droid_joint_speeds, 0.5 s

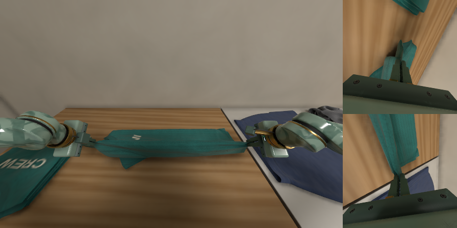R joints 111 74 -101 128 -143 78 -51, 527 -317 116, 57 0 -82, 82 0 57, 4. L joints -29 116 31 128 77 -58 -2, 527 319 118, 57 -1 -82, 82 1 57, 4. Torso joints 224. Base. Head 0 34. Camera 206 0 475, 83 0 -56, 0 -100 0

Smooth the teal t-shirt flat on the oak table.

[-0.09, 0.08, -0.07, 0.13, -0.10, -0.03, 0.09, 0.95, -0.03, -0.09, -0.11, 0.13, -0.15, -0.02, 0.09, 1.00, 0.001, 0.000, 0.000, 0.000, 0.00, 0.00]
